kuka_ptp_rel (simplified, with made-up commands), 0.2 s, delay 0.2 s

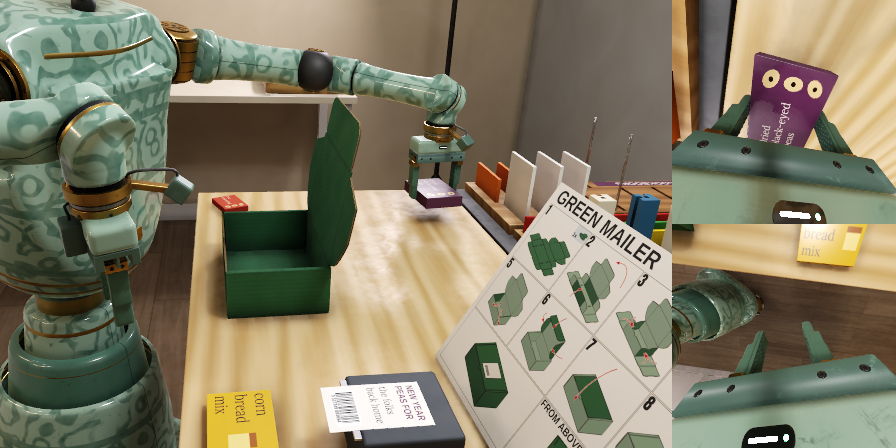R joints 124 78 -110 124 131 -103 28, 402 -338 153, 0 9 -100, 77 -64 -6, 50. L joints 88 52 -79 56 115 -104 -14, 588 478 57, -1 1 -100, -78 -63 0, 84. Torso joints 257. Base. Camera 863 -877 542, -32 87 -39, 93 36 4

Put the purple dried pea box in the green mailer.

R: PTP_REL {A1 0.00, A2 -0.07, A3 0.00, A4 -0.02, A5 0.01, A6 0.01, A7 0.04}
L: PTP_REL {A1 1.26, A2 0.17, A3 0.17, A4 0.39, A5 1.08, A6 -2.05, A7 1.22}
L: GRIP(80.6)
